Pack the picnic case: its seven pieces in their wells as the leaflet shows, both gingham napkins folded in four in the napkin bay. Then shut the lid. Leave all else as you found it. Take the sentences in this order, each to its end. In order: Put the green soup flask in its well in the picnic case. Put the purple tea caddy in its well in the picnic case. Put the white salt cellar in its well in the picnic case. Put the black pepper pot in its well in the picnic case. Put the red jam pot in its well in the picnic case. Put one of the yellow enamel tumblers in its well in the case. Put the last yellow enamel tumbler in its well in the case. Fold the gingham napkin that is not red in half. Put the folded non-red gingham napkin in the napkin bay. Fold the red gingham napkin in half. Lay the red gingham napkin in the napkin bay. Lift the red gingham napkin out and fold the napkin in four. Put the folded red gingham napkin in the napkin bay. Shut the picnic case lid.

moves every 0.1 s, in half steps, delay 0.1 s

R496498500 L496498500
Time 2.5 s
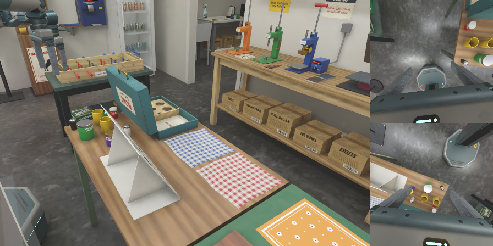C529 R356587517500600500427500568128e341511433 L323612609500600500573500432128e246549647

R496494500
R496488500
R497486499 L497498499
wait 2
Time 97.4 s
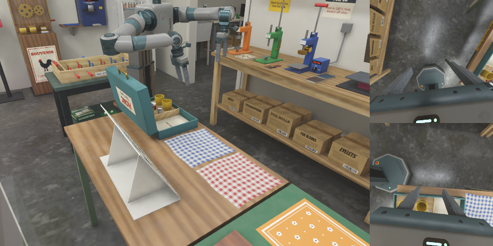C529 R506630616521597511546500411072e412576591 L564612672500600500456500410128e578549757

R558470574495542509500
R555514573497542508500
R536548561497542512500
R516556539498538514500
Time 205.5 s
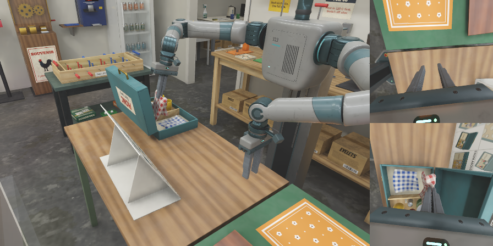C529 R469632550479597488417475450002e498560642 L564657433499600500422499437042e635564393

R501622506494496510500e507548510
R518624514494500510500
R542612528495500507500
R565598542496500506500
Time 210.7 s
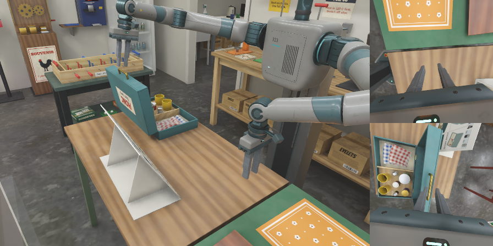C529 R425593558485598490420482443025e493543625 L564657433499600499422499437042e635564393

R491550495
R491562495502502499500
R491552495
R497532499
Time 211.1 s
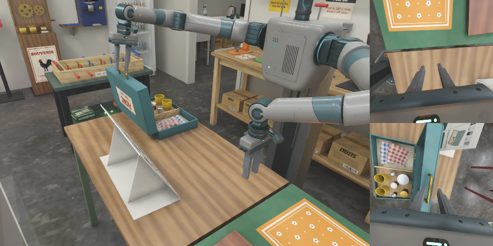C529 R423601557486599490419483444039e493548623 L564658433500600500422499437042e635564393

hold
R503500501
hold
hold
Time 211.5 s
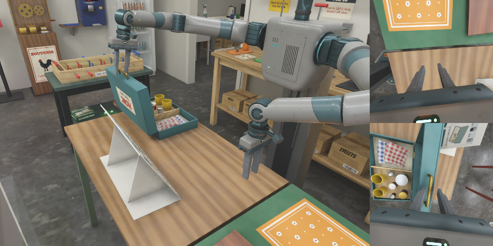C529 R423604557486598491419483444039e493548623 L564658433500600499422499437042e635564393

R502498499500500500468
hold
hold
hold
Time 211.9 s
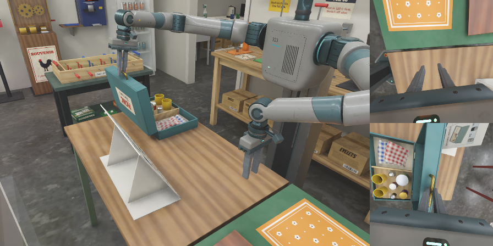C529 R423604557486599491419483444009e493549623 L564657433499600499422499437042e635564393

hold
hold
R502492499
R519486513
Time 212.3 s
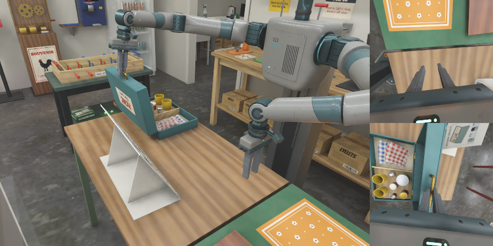C529 R423604557486599491419484444010e493549623 L564657433499600499422499437042e635564393

R544482528
R573478550
R598480566
R614488576
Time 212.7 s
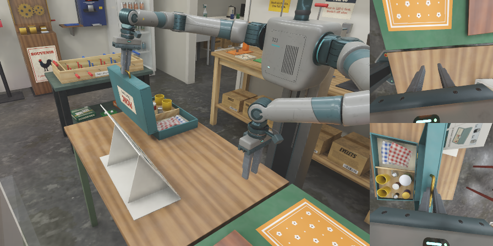C529 R431602563485598490419482444010e497549637 L564658433500600500422499437042e635564393

R618500579e550508609
R615514578e555510605
R611526575
R609540574
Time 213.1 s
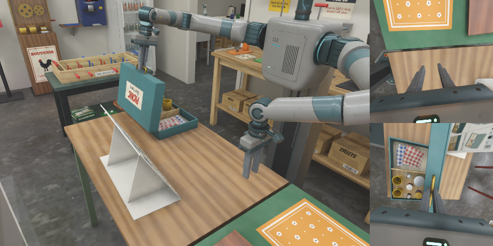C529 R451602576484598490419481444010e507550657 L565657433499600500422499437042e635564393

R608550572
R604562570
R599572568
R592582562
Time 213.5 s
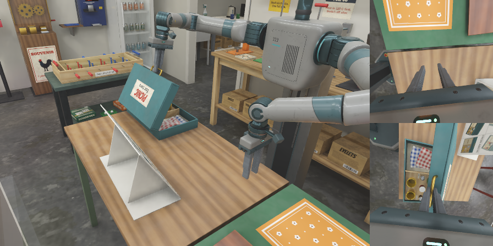C529 R467610588484598490419481444010e516554670 L565657433499600500422499437042e635564393

R586590559
R579600553
R573606550
R563614543
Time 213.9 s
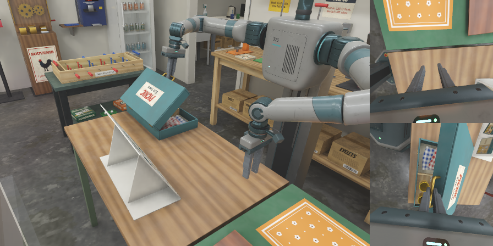C529 R483625599484598490419482444010e529558682 L565657433499600499422499437042e635564393

R554618538
R544624532
R536624525
R524610517
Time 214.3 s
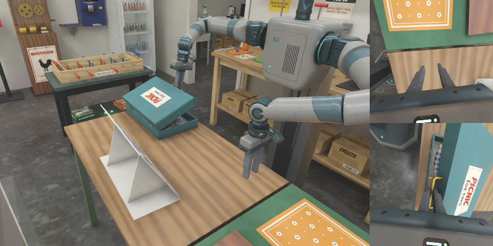C529 R494645606485598491419482443010e537560688 L565657433499600499422499437042e635564393

R514588511
R506564504
R501546502
R497526499
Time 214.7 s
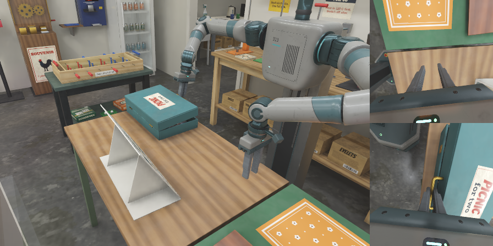C529 R498664609485599491419483443010e535562687 L564658433500600499422499437042e635564393

hold
hold
hold
R494500496498502501512
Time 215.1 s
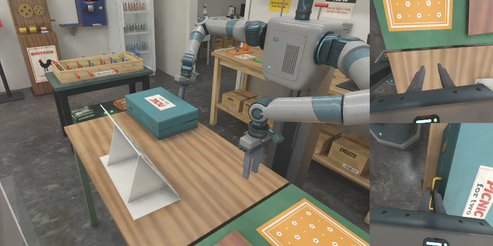C529 R498666609486599491419483443010e535562687 L564657433499600499422499437042e635564393

hold
hold
hold
R497494499
R501468502
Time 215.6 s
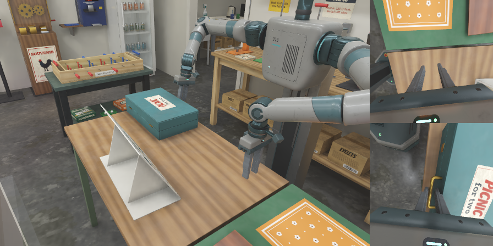C529 R498666609486599490419483444021e535562687 L564657433499600499422499437042e635564393

R507434505
R517398512e549484532 Le499500503
R526382517e558484537
R528392517e552490530
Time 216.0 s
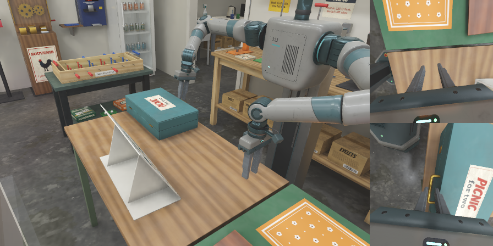C529 R500654610485598490419482444022e543559692 L564658433500600499422499437042e635564393

R522416514e541494520
R513450509
hold
hold
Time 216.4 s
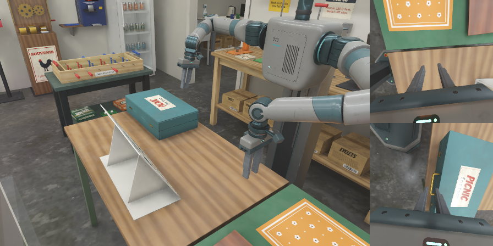C529 R503641612485598490419482444022e548558695 L565657433499600499422499437042e635564393

hold
hold
hold
hold
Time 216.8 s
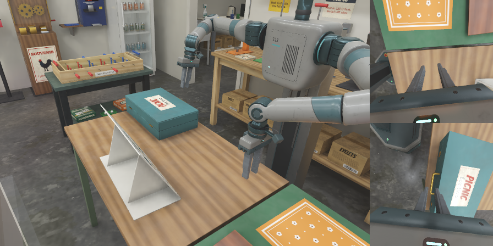C529 R503640613485598490419482444022e549558695 L564658433500600499422499437042e635564393

hold
hold
hold
hold
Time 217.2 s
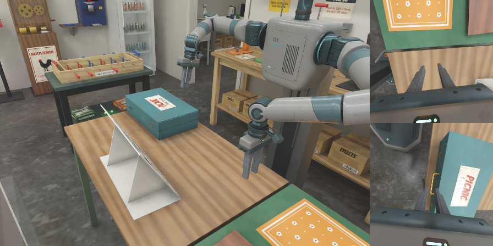C529 R503640613485598490419482444022e549558695 L564658433500600499422499437042e635564393

hold
hold
hold
hold
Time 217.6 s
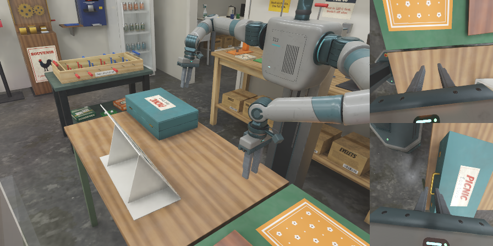C529 R503640613485598490419482444022e549558695 L564658433500600499422499437042e635564393

done
